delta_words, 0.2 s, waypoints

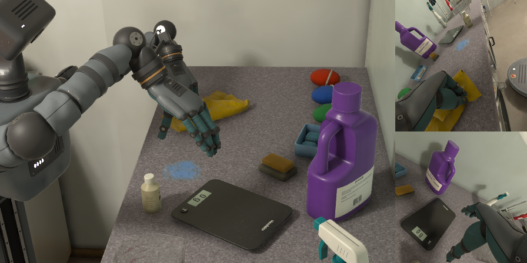R -49 665 1115, 0 100 0, 90 0 -44, 96, tips 15 -12 123, 21 106 124, 4 106 125, -13 107 122, -28 104 102. L -94 861 1597, 0 100 -1, -38 1 93, 0, tips 15 -39 126, 21 -52 126, 4 -50 126, -13 -47 121, -28 -49 109. Camera 879, -2 50 86, 100 5 0

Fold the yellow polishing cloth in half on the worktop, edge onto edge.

R right 0 tipaway 0 L right 11 up 38 near 10 tipnear 2 ccw 4 tipright 1t502480493i499511496m500505497r500499500l500500500
